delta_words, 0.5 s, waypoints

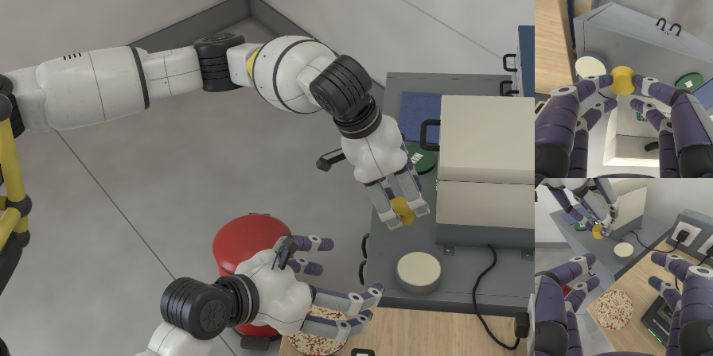R 19 1195 948, 70 50 51, 59 0 -81, 113, tips 29 -70 235, 29 69 235, -29 70 234, -29 -70 234. L 158 1217 1160, 35 94 3, -9 0 100, 37, tips 30 29 235, 29 -33 235, -29 -27 234, -29 27 234. Camera 1353, -7 69 72, 100 10 0

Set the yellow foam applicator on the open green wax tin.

R right 0 tipaway 0 open 1t500500500i500500500m500499500r500500500 L right 18 down 30 near 72 ccw 19 tipright 1 close 16t500497499i500505499m500500500r500500500
